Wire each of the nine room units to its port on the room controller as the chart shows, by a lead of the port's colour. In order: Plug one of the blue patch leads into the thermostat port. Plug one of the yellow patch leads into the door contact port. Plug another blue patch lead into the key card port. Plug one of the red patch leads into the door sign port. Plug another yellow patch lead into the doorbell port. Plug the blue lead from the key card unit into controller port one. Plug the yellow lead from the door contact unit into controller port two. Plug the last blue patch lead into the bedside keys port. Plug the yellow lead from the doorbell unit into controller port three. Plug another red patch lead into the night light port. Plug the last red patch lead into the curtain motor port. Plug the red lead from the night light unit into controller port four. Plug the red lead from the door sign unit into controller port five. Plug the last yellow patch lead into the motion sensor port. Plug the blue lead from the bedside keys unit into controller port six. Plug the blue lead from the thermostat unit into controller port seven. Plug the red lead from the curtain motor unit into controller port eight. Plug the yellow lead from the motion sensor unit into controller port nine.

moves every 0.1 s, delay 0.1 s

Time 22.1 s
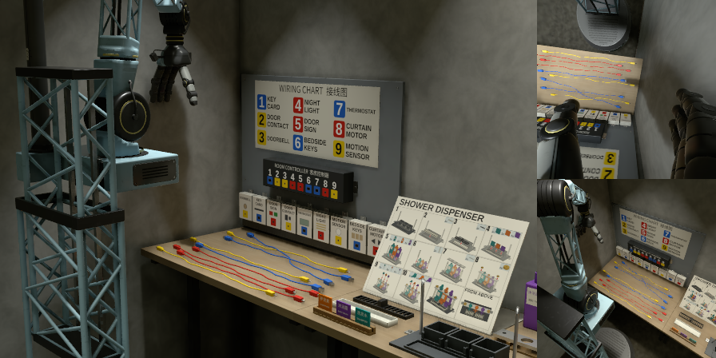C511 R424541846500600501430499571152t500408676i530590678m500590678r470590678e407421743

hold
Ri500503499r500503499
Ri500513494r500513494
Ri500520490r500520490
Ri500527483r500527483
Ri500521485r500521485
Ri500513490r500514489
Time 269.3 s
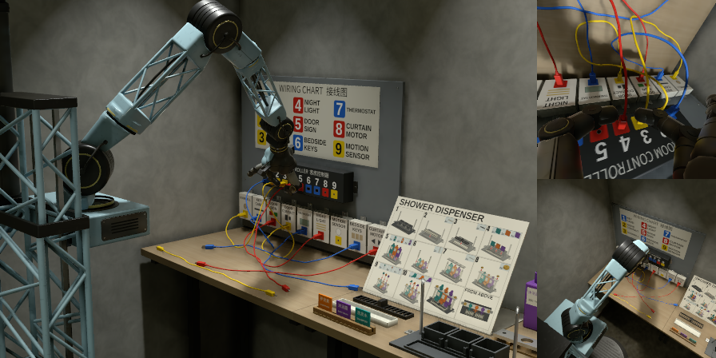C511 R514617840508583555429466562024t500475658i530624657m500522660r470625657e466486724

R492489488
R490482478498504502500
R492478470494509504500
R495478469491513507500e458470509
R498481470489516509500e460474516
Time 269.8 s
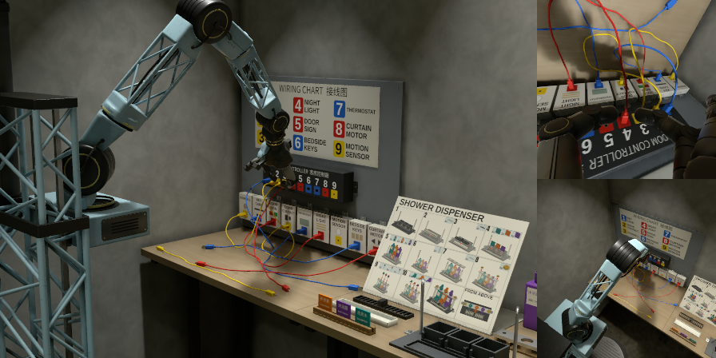C511 R511609830510586550436467569024t500475658i530624657m500522660r470625657e453475721

R501485469489518509500
R502490466490520508500
R502500463493521506500
R502509462494522503500
R501516461495522501500
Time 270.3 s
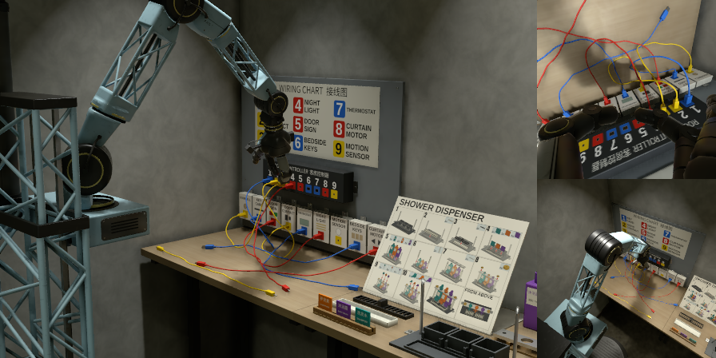C511 R511605812512594533469472591024t500475658i530624657m500522660r470625657e438467726

R500520461495522500500
R501524460496523499500
R502527461496523498500
R501527465496520497500
R501526468496518496500
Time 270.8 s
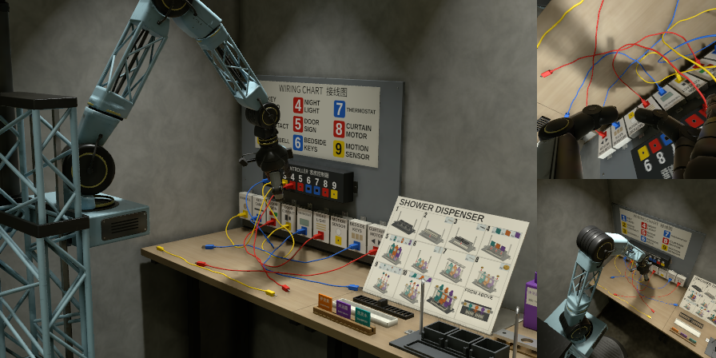C511 R512618789524595519511478597024t500475658i530624657m500522660r470625657e433465733

R501526468495519496500e496505527
R501529467495520496500e498508531
R501531466495520496500e499512538
R501531466494520496500e498515545
R501530465494520496500e499519550
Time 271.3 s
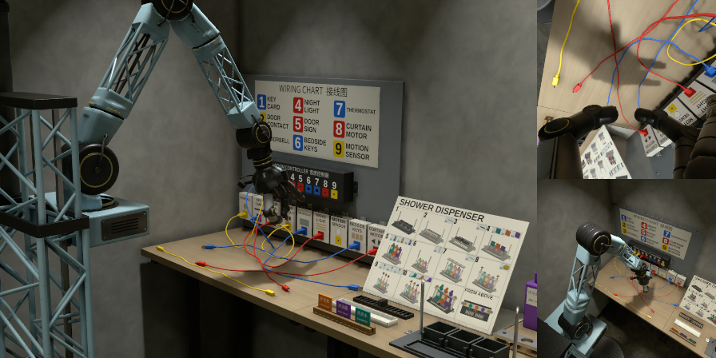C511 R513632773533594504541482589024t500475658i530624657m500522660r470625657e433470748

R501532464494521496500e500525555
R501533463493521497500e501531558
R502533463492521497500e504536556
R502532464493521498500e508539550
R502532467494519498500e512539543
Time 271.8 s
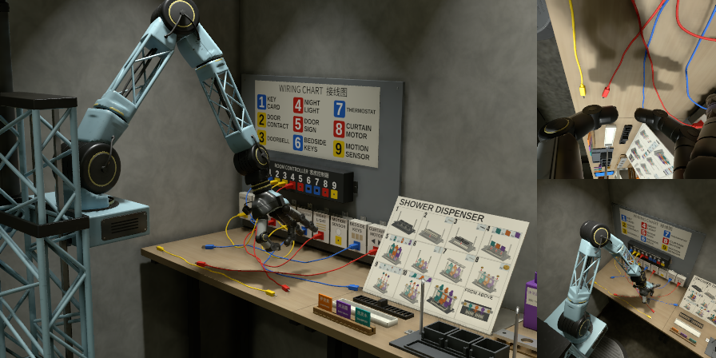C511 R514651751533592479574488566024t500475658i530624657m500522660r470625657e437486773

R501530473494516499500
R500526484496510499500
R500520494
R500510499
hold
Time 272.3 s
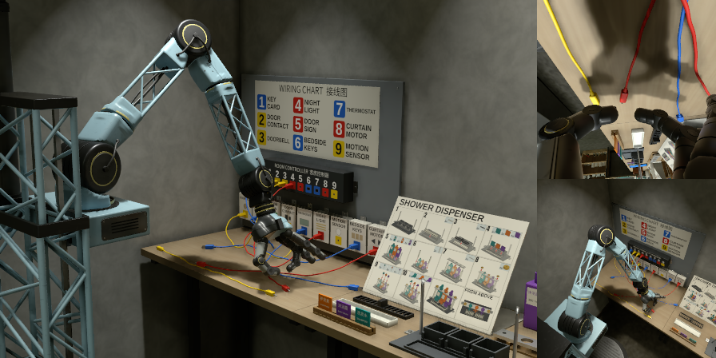C511 R514663743530590469584491554024t500475658i530624657m500522660r470625657e442499784

hold
R500500500
R500502500500501500500
R501509499500503500500
R502515499500505500500
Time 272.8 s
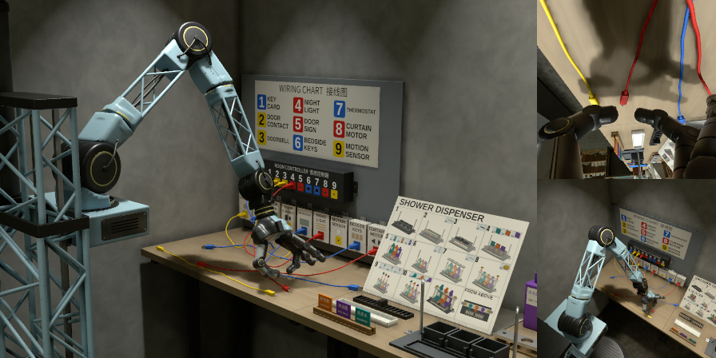C511 R514664743530590469584490553024t500475658i530624657m500522660r470625657e443500785

R502518499500504500500
R502516500500503500500
R500513500
R500510500
R500506499
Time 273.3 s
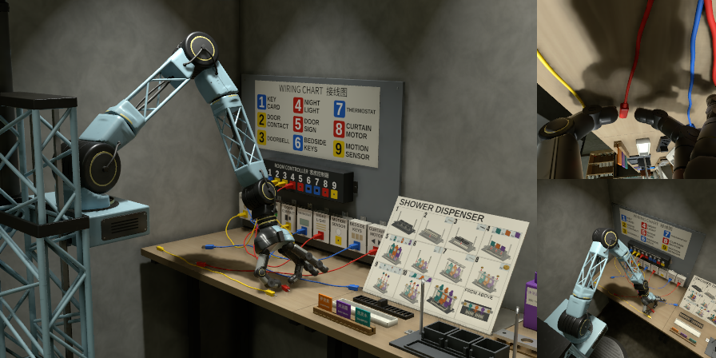C511 R515672743528590467587491548024t500475658i530624657m500522660r470625657e447507788

hold
hold
Rt500503501m500498500
R500501500t500506501m500495500
Rm500495500
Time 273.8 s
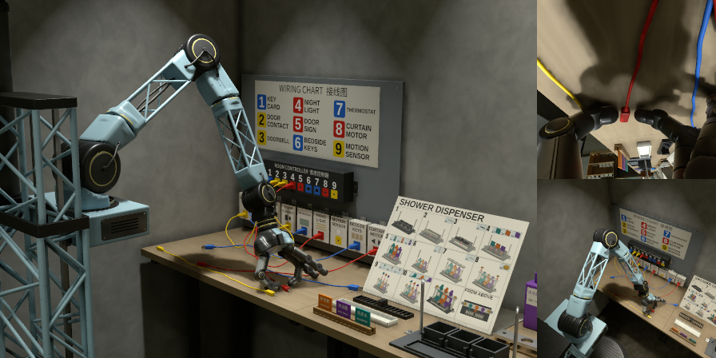C511 R514673743528590467587491548017t500479657i530624657m500519660r470625657e448508788

Rm500495500
Rt500503500m500495500
Rm500495500
Rt500499500m500498499
Rt500500499i500497503m500496497r500495504
Ri500493505r500493506
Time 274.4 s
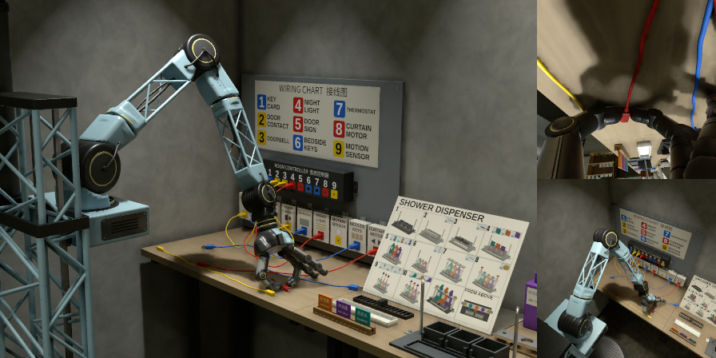C511 R515673743528590467587491548011t500481657i530624657m500515660r470624657e448508788

R500501500t500502499i500493506m500495498r500492506
Ri500492506r500492506
Ri500492506r500492506
Rr500492505
R500499500t500505499i500492506m500493497r500492505
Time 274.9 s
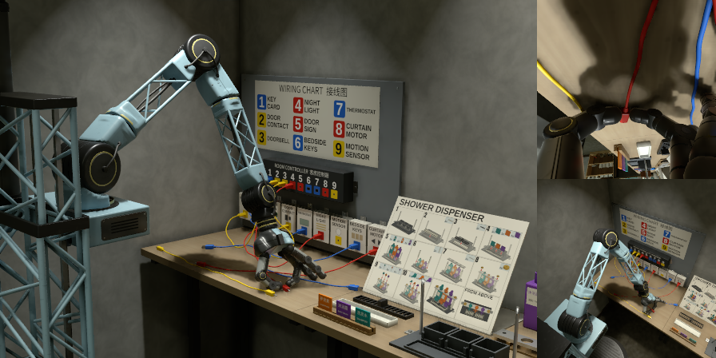C511 R515673743528590468587490548010t500481657i530618662m500514660r470611667e448508788

R500492499t500510495m500484491r500494504
R499483500t500516491i500492505m500476484r500495503
R498473502500498501500t500515492i500492505m500477485r500492504
R497467506502495501500t500511494i500492505m500482490r500491504
R493464511504489501500t500508496i500492505m500487493r500491504
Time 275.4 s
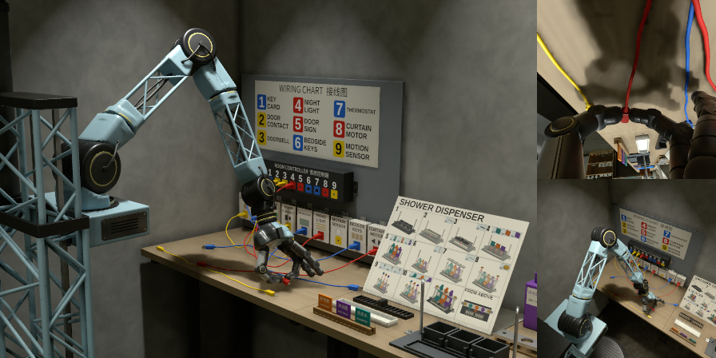C511 R514664744529591469586490550007t500482657i530607669m500513659r470601673e443497782

R489464516506484502500t500510495i500492504m500483491r500494503
R487464519507481503500t500512493i500491504m500481488e483455454
R487466519508480504500t500515491i500493503m500477485r500499501e485458448
R487469519507481504500t500516490m500475483e489463444
R488469520507482505500e492467441
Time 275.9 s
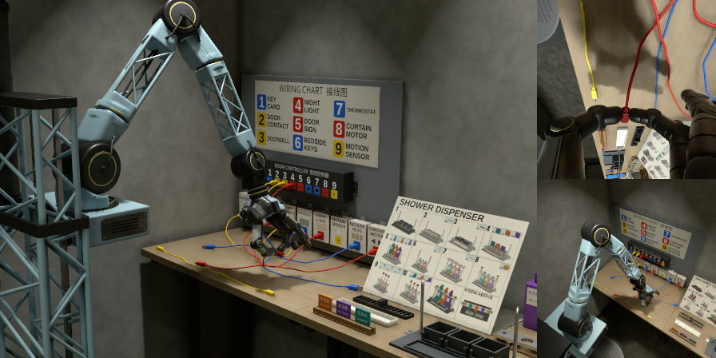C511 R507644754532594490565486575007t500483657i530595676m500513659r470594677e434476760

R489469519507483505500e493471443
R490471521506482505500e493477446
R490471524506480504500e492481451
R492471527506478504500e492485459
R493473531505477503500e494489467
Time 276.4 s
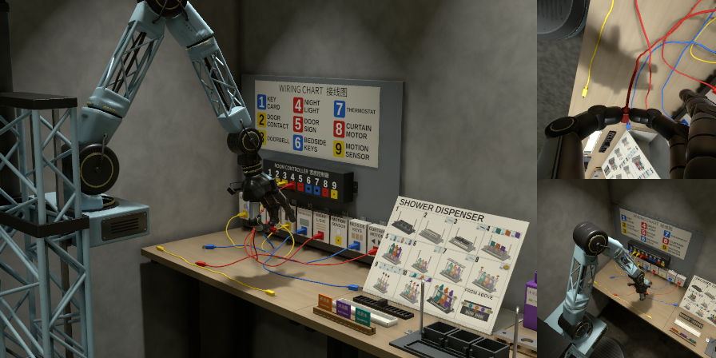C511 R502630764526596508539482590007t500483657i530594676m500513659r470594677e428464735

R496477535504477502500e498494474
R499480537504477500500e503497479
R501484538505477499500e509501483
R504488540505477498500e514503486
R506493542505477496500
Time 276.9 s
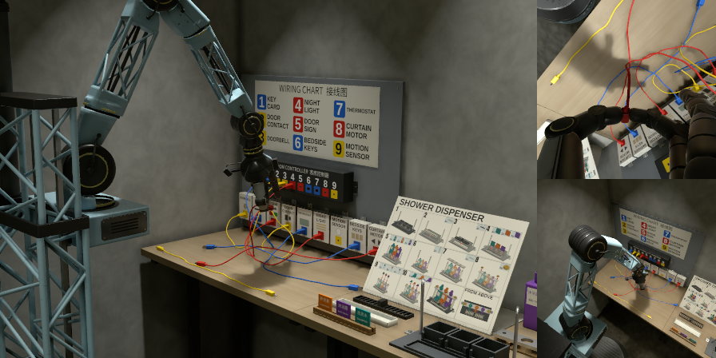C511 R501619783520595523499477597007t500483657i530594676m500513659r470594677e429462726

R508496543506478495500
R510498544507478494500
R511500544507478494500
R512501544508479495500
R512500543508479495500
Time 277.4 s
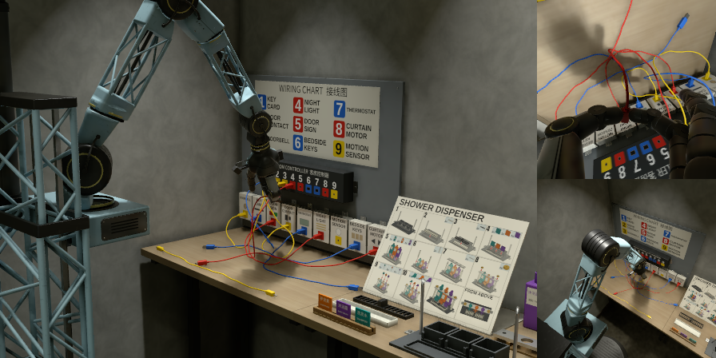C511 R505617807516591539458471586007t500483657i530594676m500513659r470594677e444469721

R512500539508481495500
R511500535508484497500
R511501527506489498500
R512501518503494499500
R507500510
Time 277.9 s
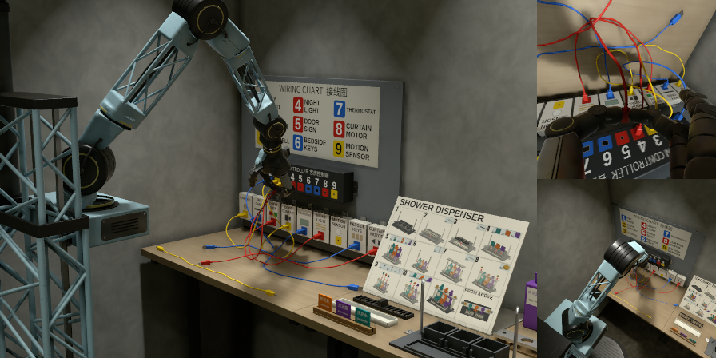C511 R511617824509585551434467567007t500483657i530594676m500513659r470594677e460480717

Rt500515491m500477485
R500500499502501500500t500511493i500497502m500481489r500497501
Rt500508496i500494503m500487493r500495502
Rt500507497i500497501m500489495r500497501
R500500501i500501500r500501500
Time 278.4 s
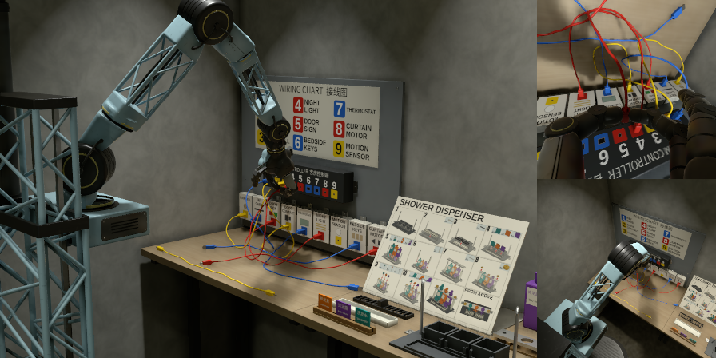C511 R512617826509584553434465566008t500482657i530591678m500513659r470591678e461481716

Rt500507496i500503499r500503499
R500500500i500509496m500488494r500510496
Ri500517491r500517491
Ri500517491r500517491
R500500500499500500500i500516490r500516490
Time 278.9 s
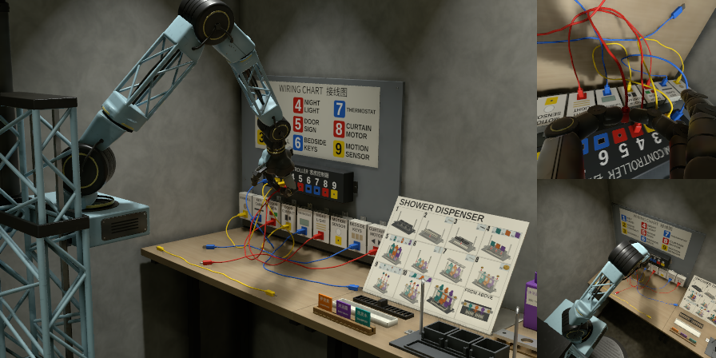C511 R512617826509584553434465566008t500482657i530607670m500514660r470607670e461481716

Ri500516489r500516489
Ri500515488r500512490
Rr500509492
Rr500506495
hold
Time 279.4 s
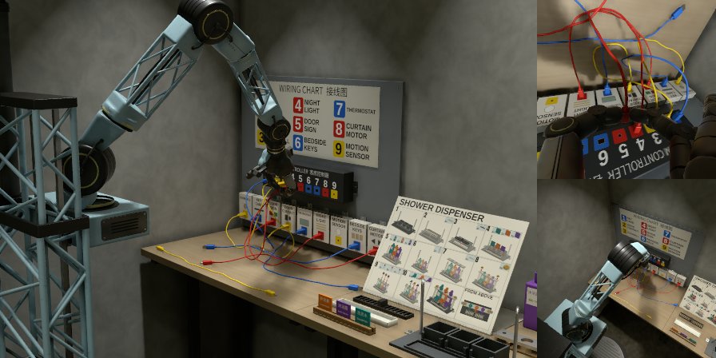C511 R512617826509585552434466567008t500482657i530625657m500514660r470621660e461480717

hold
R506499504
R511499509
R516499512500501500500
R516499512499502501500
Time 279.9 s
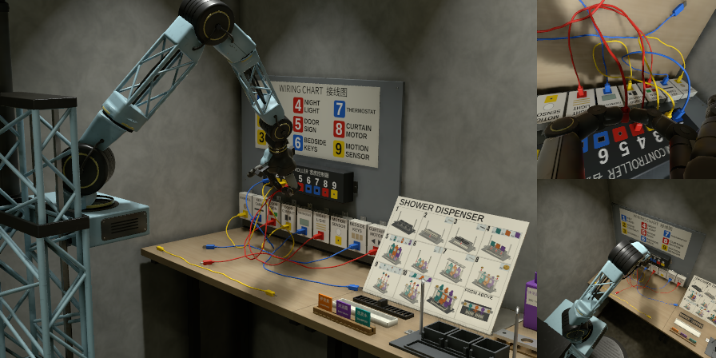C511 R515616828509585552434466567008t500482657i530626656m500514660r470626655e462482719

R516499511
R515500511500502500500
R512500508
R507499506
R504500504501501498500
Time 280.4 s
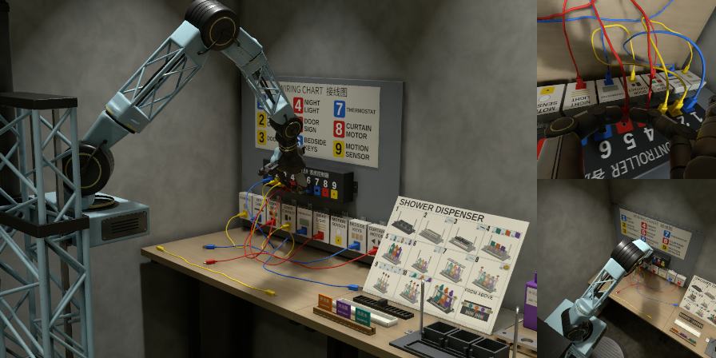C511 R523616834509585551436466569008t500482657i530626656m500514660r470626655e465485724

R502501502501502498500
R502499502500501500500
R503498502498500503500
R503500502498499502500
R502501502500499499500
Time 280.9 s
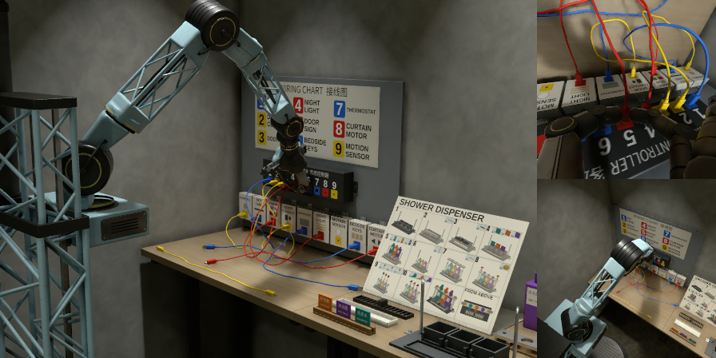C511 R524616835509586551437466570008t500482657i530626656m500514660r470626655e465485726

hold
R502500501
hold
hold
hold
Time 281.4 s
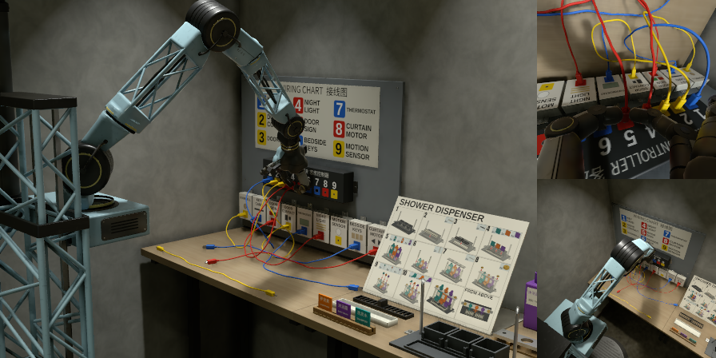C511 R524616835510585551436466569008t500482657i530626656m500514660r470626655e465485725

R502501502
R502502503
R503501504
R504501504
R504501504
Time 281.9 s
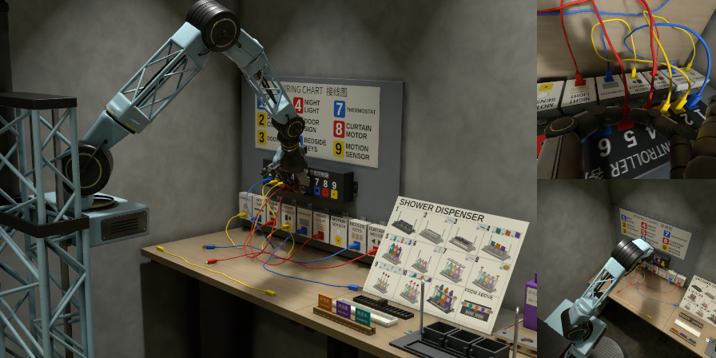C511 R525616835510585551436466569008t500482657i530626656m500514660r470626655e465486726

R504502505
R505501505
R506501505r500499501
R506501506500500500500
R506502506r500497502
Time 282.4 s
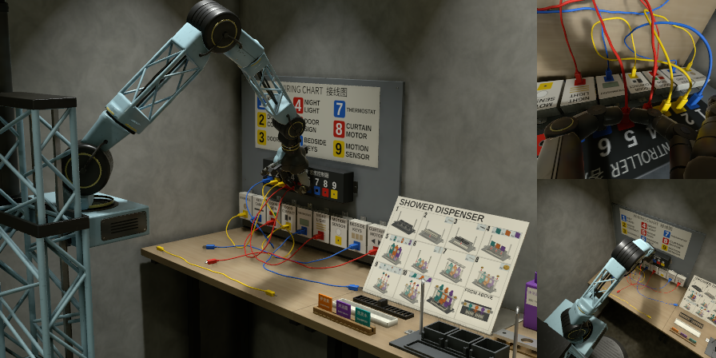C511 R525617836510585551435466568008t500482656i530626656m500514659r470627654e466487726

R506501506
Rr500496503
R506501506r500496504
R505501505
R504500503
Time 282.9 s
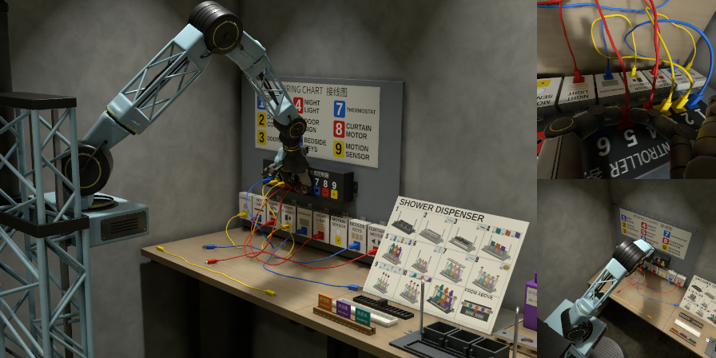C511 R526617836510585552434466567008t500482656i530626656m500514659r470627655e467487725

R502500502
R501499501
R501499500
hold
hold
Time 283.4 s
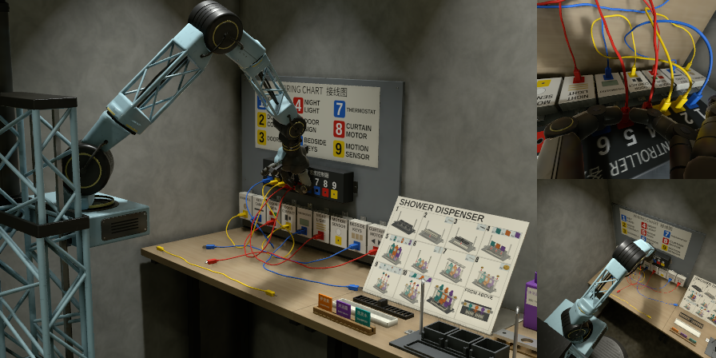C511 R525616836510585552434466567008t500482657i530626656m500514660r470626656e466487725

Rt500504498m500494497r500501500
Rt500500499m500499500
Rt500499500m500501500
Rt500499500r500498502
Rt500499500r500497502
Rt500499500m500501500
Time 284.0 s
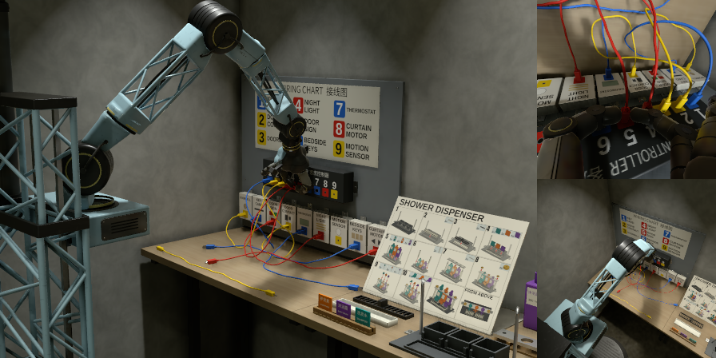C511 R525616836510585552434466567012t500480657i530626656m500515660r470626656e466486725

Rt500495500m500505500r500499500
Rt500493501i500499501m500508500
Rt500495501m500506500r500500501
Rt500499501m500503500r500501500
Rt500501500r500499501
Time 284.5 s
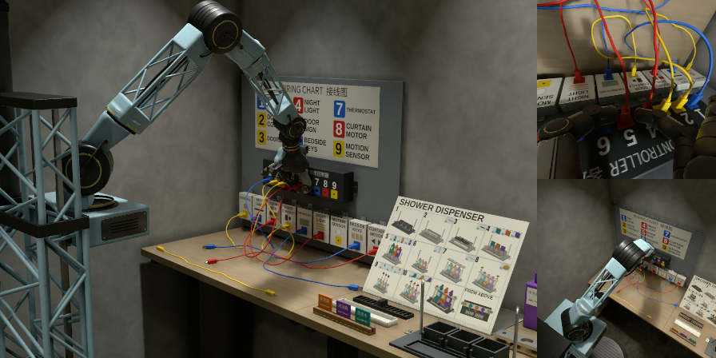C511 R526616836510585552434467568024t500475658i530625656m500522660r470627655e466486725

Rr500497503
hold
Rr500496503
Rr500498502
Rr500497502
Rr500497503
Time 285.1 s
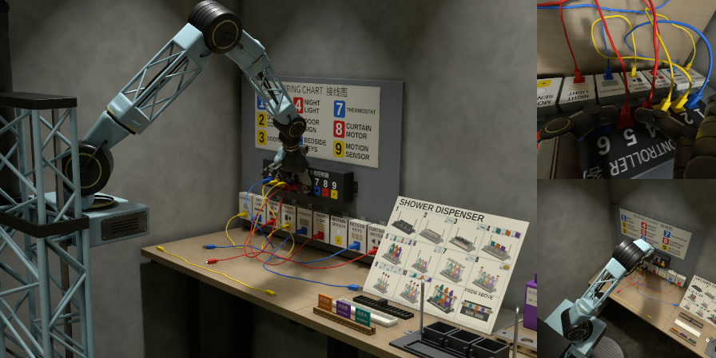C511 R525616836510585552434466567024t500476658i530625657m500523660r470626656e466486725

Rr500496503
Rr500496504
hold
hold
R497495495r500498502
R493488487
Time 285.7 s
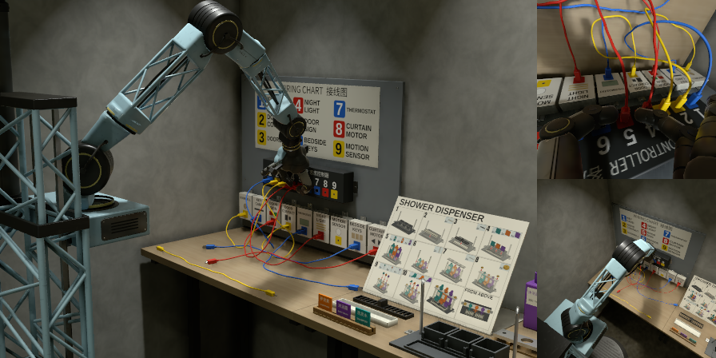C511 R525616835510585552435466568024t500476658i530625657m500523660r470624657e466486724

R489480475r500497502e480480483
R485475465r500500499e475476474
R485475454500502501500r500502498e471474466
R487478446499504501500e467474467
R487493443498510500500e464475477
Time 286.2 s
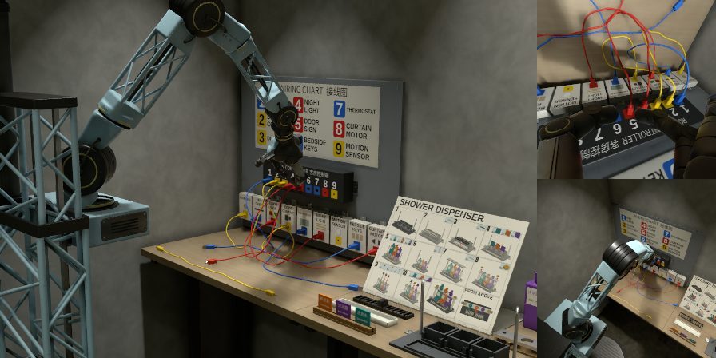C511 R519604815512585551438467571024t500476658i530625657m500523660r470625657e452473710

R487510444497517499500e464478491
R488522448497521498500e469482504
R489525452496522498500e473486514
R491525459496521499500e479490521
R492524465496519499500
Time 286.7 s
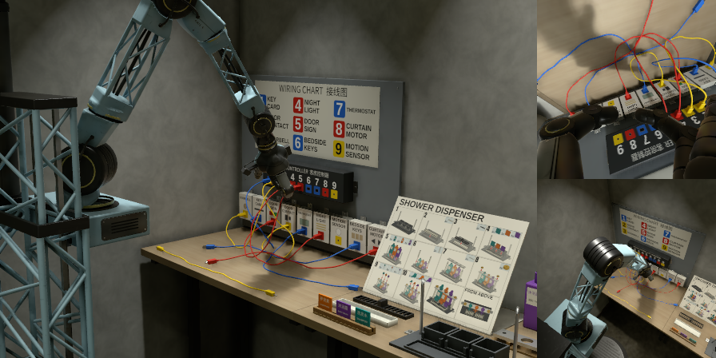C511 R513614788530587539466471590024t500476658i530625657m500523660r470625657e437465711

R493523468496517499500
R493521471496516499500
R494521473496516499500
R494524472496517500500e497502531
R493528467495520500500e502506531
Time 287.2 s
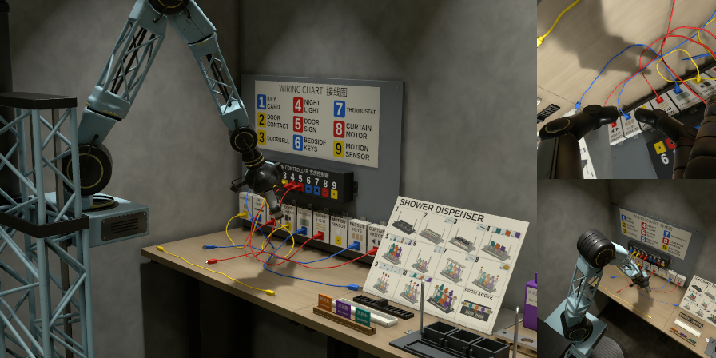C511 R510626772541588524495476597024t500476658i530625657m500523660r470625657e434464723

R492531463495522500500e507509532
R491532463494522500500e511512533
R491533463494523501500e515515532
R492533462495523501500e516518533
R492533462495523501500e518520532
